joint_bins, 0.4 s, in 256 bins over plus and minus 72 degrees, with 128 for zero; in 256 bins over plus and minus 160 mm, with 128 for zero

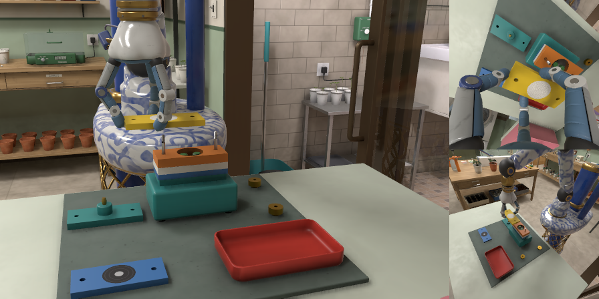R joints 21 18 14 98 -4 64 -95, 498 -70 194, 0 1 -100, 1 100 1, 57, tips 0 -36 146, 32 19 146, -32 18 146. Torso joints 544. Base. Camera 1204 -159 365, -91 29 -30, 30 95 1

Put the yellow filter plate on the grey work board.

131 150 124 118 124 117 122 76 128 128 128 128 128 128 128 128 128 128 128 128 128
